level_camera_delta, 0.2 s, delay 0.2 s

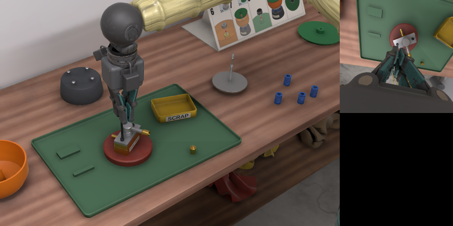R -83 796 976, -1 100 0, 86 1 51, 4. Camera 957, 2 63 77, 100 -3 0

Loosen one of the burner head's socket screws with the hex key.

R505502508500404500496
